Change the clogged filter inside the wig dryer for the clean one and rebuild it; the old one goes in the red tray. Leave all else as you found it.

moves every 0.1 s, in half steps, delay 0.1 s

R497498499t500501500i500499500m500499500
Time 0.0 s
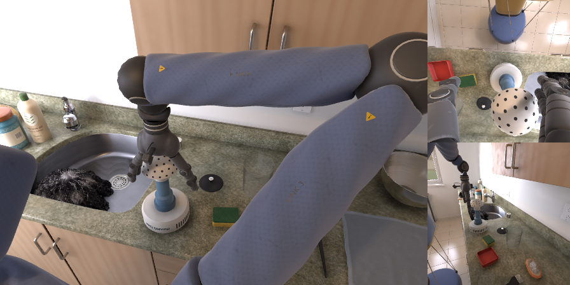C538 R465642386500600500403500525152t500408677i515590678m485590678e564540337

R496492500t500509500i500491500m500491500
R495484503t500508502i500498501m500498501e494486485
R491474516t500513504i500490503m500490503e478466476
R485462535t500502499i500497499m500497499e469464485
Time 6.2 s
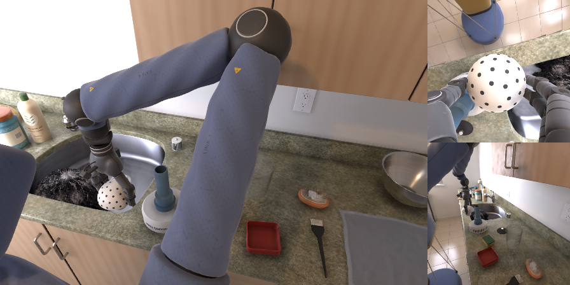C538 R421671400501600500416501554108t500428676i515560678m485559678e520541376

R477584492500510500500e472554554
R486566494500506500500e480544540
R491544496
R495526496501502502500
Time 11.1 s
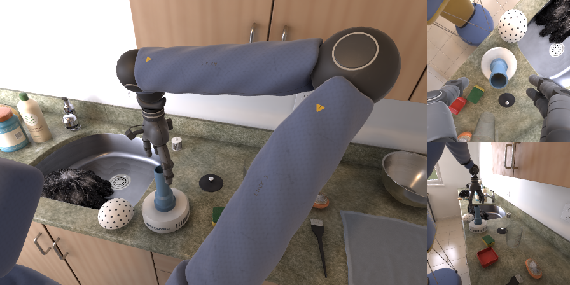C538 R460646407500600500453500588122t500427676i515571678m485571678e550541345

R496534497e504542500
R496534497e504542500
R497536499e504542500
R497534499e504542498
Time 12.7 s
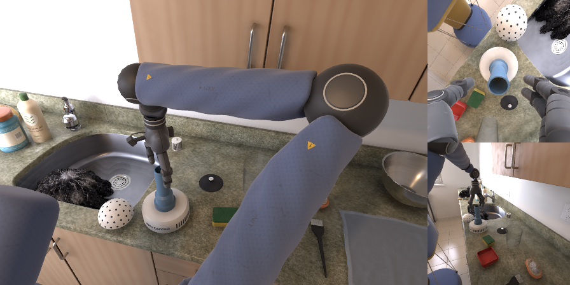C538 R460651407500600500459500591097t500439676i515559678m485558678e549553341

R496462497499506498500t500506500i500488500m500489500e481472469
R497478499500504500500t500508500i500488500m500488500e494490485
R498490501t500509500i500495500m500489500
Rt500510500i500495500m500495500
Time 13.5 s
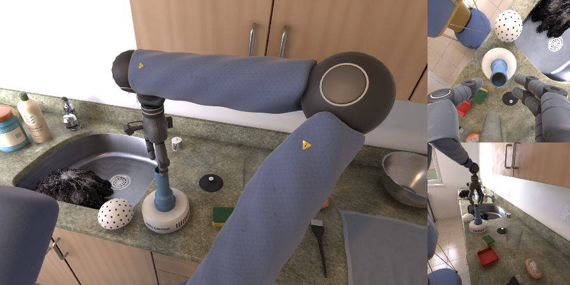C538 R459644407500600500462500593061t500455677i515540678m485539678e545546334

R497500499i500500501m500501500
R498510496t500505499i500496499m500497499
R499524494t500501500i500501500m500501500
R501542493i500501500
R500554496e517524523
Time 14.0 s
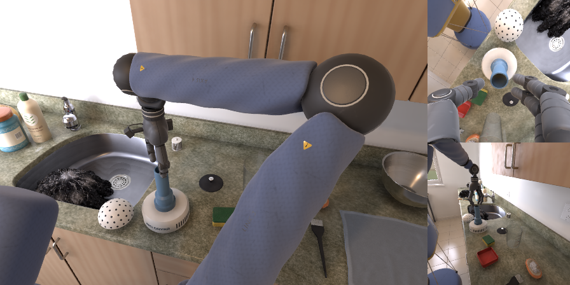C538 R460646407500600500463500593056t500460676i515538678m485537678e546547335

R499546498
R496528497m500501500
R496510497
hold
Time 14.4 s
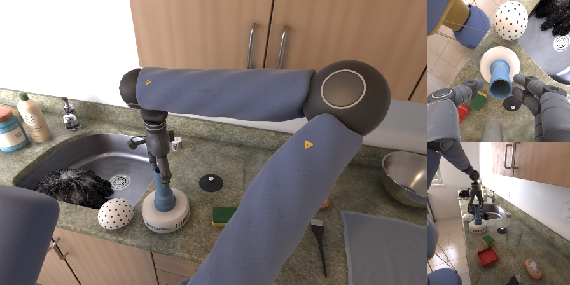C538 R460656407500600500462500593058t500459676i515539678m485539678e548551339

R498498496
hold
Rt500504500i500496500m500496500
R496498497500496500500t500512500i500488500m500488500
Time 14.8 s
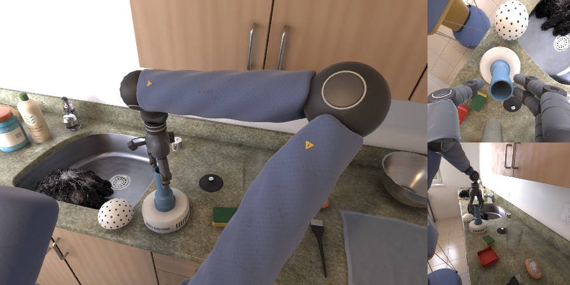C538 R460657406500600500462500593058t500459676i515539678m485539678e548551339

R496498497500492500500t500512500i500488500m500488500
Rt500512500i500488500m500488500
Rt500501500i500499500m500499500
Rt500504498i500494498m500495498
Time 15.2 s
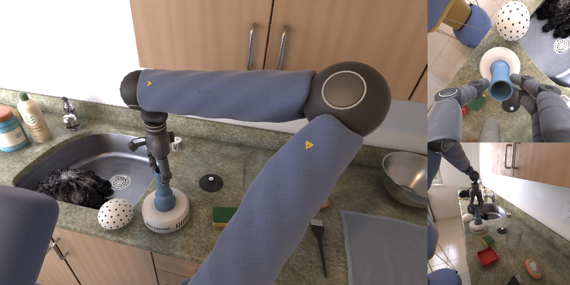C538 R460657406500600500459500591039t500469677i515531679m485530678e548551339

R498500496500496500500t500515494i500486495m500487495
R498502496500478500500t500526489i500478492m500479492
R499504498500456500500i500477492m500479492e495494496
R499502498500430500500t500526490i500476492m500477493
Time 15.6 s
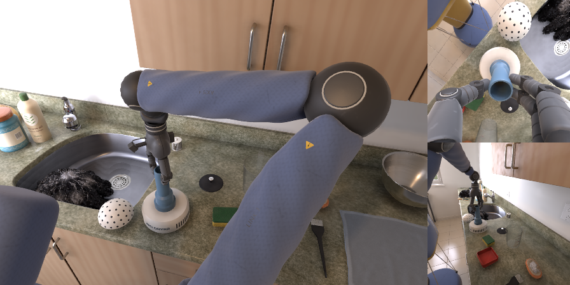C538 R460657406499600500453500588033t500473675i515529678m485528677e549551339

R499502498500412500500
R499502498500422500500e494490492
R498502496500448500500
R498502496499462498500
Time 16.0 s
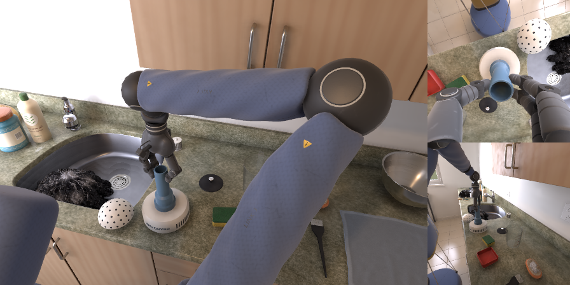C538 R460657407500600500414500552032t500474675i515529678m485528677e547548337

R498502496499466498500
R498502496500468500500
R498502496500468500500
R497502495500466500500e497496495
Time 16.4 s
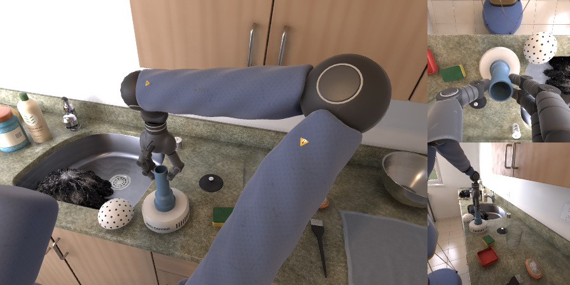C538 R460657407500600500404500528032t500474675i515529678m485528677e546547336

R497502495500446500500
R498502496500422500500e490490490
R498502496500406500500
R497500495500404500500e487488489
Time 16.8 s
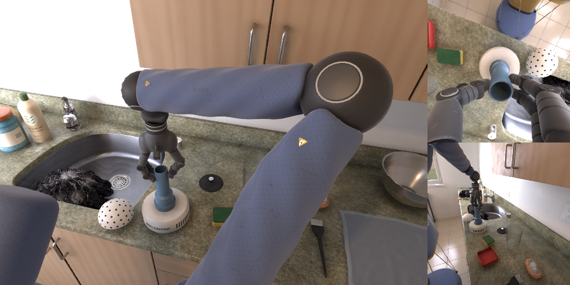C538 R460657407500600500401500488032t500474675i515529678m485528677e544545334

R497500495500404500500
R497502495500404500500e485486490
R498502496500402500500
R499500494500404500500e485488490
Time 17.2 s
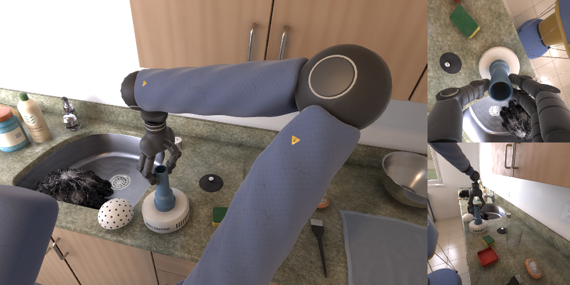C538 R460657408500600500427500432032t500473675i515528677m485527677e541542331

R499500494500404500500
R499500494500402500500e484486486
R500502496498400501500
R500500496499400498500e480486488
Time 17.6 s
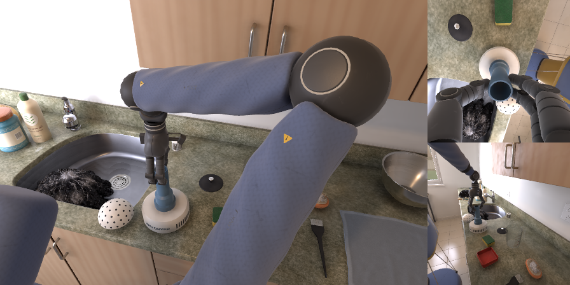C538 R459657408500600501490501400032t500473675i515528677m485527677e537539328

R500500496499400498500e478484484
R499500494500400500500
R500500496500400500500e481486485
R501500497500400500500
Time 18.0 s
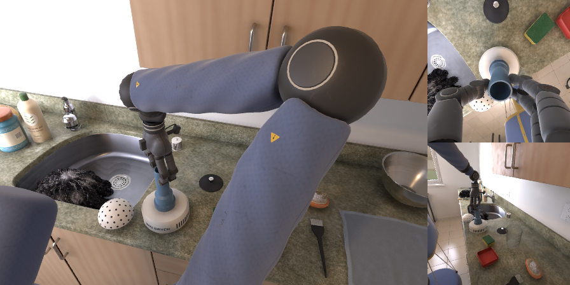C538 R459656407500600501568500427032t500473676i515527677m485527677e533536325

R501500497499400498500e475482484
R503498496499400498500
R501498497500400500500e475484484
R501500497500400500500
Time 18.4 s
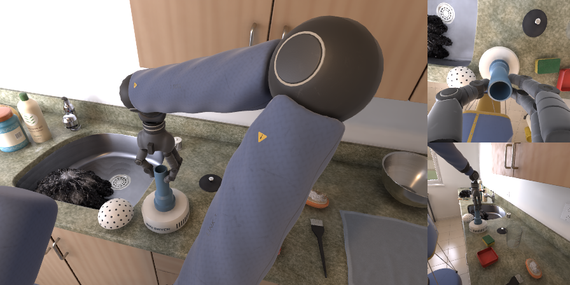C538 R459656407500600500600500492032t500472676i515527677m485526677e528532321

R503498496500400500500e474484482
R503498496500400500500
R501498497500418500500
R501498497500458500500
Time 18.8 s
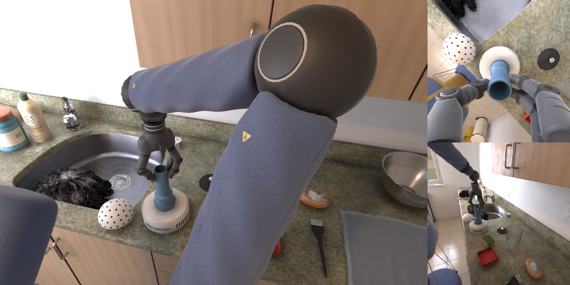C538 R459656406500600500584500555032t500472676i515527677m485526677e523529317

R499498498502488499500
hold
hold
R497498499499496498500t500516495i500488497m500488497
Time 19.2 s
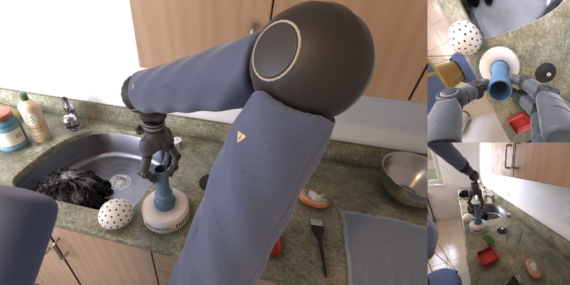C538 R459656406500600500565500576032t500473676i515527678m485526678e522528316

R496498500499492498500t500501500i500499500m500499500e507506512
R496498500500494500500t500499500i500501500m500501500
R496500500500500500500t500497500i500502500m500502500
R495500498500522500500t500497500i500503500m500503500e531520524
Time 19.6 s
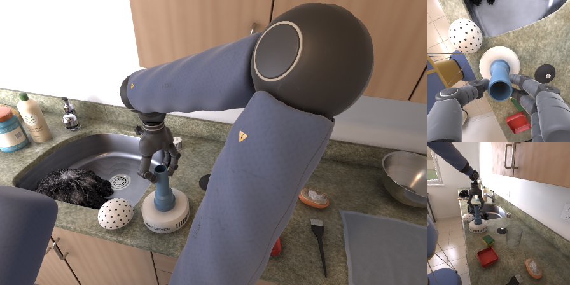C538 R459656406500600500562500578035t500471676i515529678m485528678e523529317

R495500498502546499500t500493500i500507500m500508500e563542546
R498500501500568500500t500491500i500510499m500510499e587564569
R499498498500586500500i500508499m500509499e578566570
R499498498499594498500i500504500m500504500
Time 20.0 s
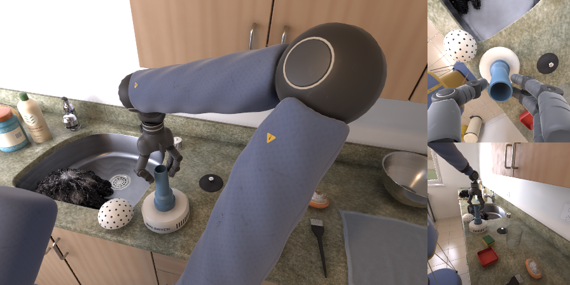C538 R459656406500600500584500555049t500464676i515535678m485535678e534536326

R495498496499594498500t500498500
R494496497499594498500
R496498497499594498500e514516518
R497500499499594498500
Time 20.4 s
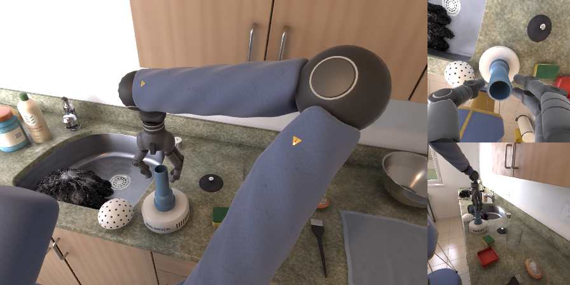C538 R459656406500600500599500487057t500460676i515540678m485540678e542544333

R497498499502594499500e514516513
R497498499502596499500
R496498497500596500500e512516514
R497498499499594498500
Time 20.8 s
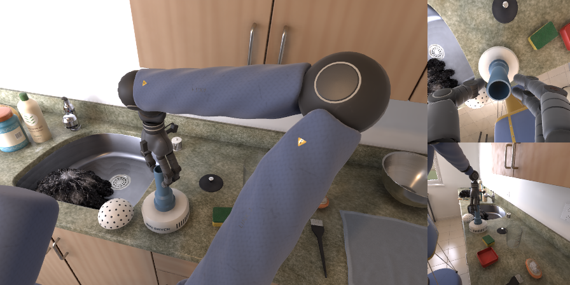C538 R459656406500600500566500425057t500460676i515540678m485539678e545547336

R497498499499592498500
R496498497500590500500e514516513
R499498498500588500500e504502500
R496498497500590500500e502500499
